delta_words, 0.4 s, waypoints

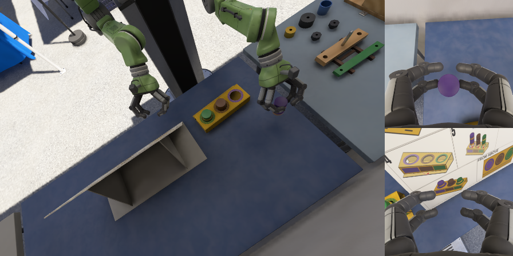R -275 536 283, 3 74 -67, -100 0 -5, 42, tips 18 -29 131, 18 29 130, -18 29 131, -18 -29 131. L 172 542 265, 29 74 -60, -90 1 -43, 20, tips 18 19 130, 18 -17 130, -18 -25 132, -18 25 132. Base. Camera 655, -22 90 37, 97 23 0

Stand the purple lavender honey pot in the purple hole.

R right 0 tipaway 0 open 1t500499500i500500500m500500500r500500500 L left 71 down 1 away 45 cw 8 open 3t500501500i500497501m500511497r500489497 B500500500
